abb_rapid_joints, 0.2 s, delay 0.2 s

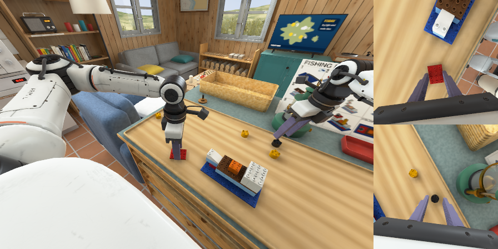R joints 98 1 -101 33 -72 80 -21, 656 -52 73, 12 15 -98, 78 -62 0, 46. L joints 105 64 -105 125 95 -85 3, 363 259 29, -1 0 -100, -85 -53 1, 46. Torso joints 274. Base. Camera 138 50 431, 61 45 -65, 59 -80 0
T_ROB_R: MoveAbsJ [98.1,1.4,-101.4,33.1,-72.2,80.3,-20.7], vmax, fine, tool0;
T_ROB_R: g_MoveTo 45.7;
T_ROB_L: MoveAbsJ [104.7,63.6,-105.0,125.4,94.6,-85.1,3.0], vmax, fine, tool0;
T_ROB_L: g_MoveTo 45.7;
Set_torso [273.9];
Set_base [0.0,0.0,0.0];

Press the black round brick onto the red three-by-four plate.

T_ROB_R: MoveAbsJ [98.1,1.3,-101.4,32.9,-72.2,80.4,-20.8], vmax, fine, tool0;
T_ROB_L: MoveAbsJ [104.0,63.6,-105.3,125.6,93.6,-84.4,3.2], vmax, fine, tool0;
T_ROB_L: g_MoveTo 25.6;
